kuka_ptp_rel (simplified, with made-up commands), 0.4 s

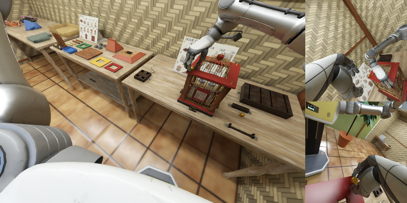R joints 97 38 -74 69 135 -82 -70, 666 -28 278, 0 0 -100, -52 86 0, 22, tips 15 32 134, 26 69 135, 7 70 135, -11 44 71. L joints 108 74 -63 101 113 -58 11, 634 150 581, 22 -26 -94, -60 72 -34, 42, tips 14 -22 134, 25 -80 135, 7 -80 135, -11 -80 131. Torso joints 670. Base. Camera 130 25 584, 61 20 -77, 31 -95 0

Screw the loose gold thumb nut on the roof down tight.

R: PTP_REL {A1 0.15, A2 3.63, A3 -1.75, A4 6.44, A5 -1.47, A6 8.56, A7 10.33}
R: GRIP(2.7)
R: SET_thumb({thumb_x 0.6, thumb_y 12.5, thumb_z -4.9})
R: SET_index({index_x -1.6, index_y -5.3, index_z -1.9})
R: SET_middle({middle_x 0.1, middle_y -5.3, middle_z -2.7})
R: SET_ring({ring_x 0.3, ring_y 0.1, ring_z -1.4})
L: PTP_REL {A1 -0.01, A2 -0.04, A3 -0.01, A4 -0.05, A5 -0.01, A6 0.00, A7 -0.01}
